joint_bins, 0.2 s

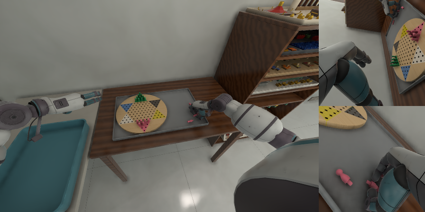R joints 5 54 7 108 50 -52 4, 562 -518 5, 1 -1 -100, 99 13 1, 9, tips 24 37 133, 26 79 135, 8 54 93. L joints 63 51 -42 114 80 -40 -67, 730 113 266, 72 -24 -66, 12 97 -22, 119, tips 21 14 152, 30 -130 154, 6 -130 154. Torso joints 482. Base. Camera 186 -35 686, 62 -30 -72, -44 -90 0

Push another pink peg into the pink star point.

128 128 128 128 128 128 128 6 128 132 128 128 125 128 128 128 128 128 128 128 128 128 128 128 255 128 128 128 128 128 128 128 128 128 128 128 128 128
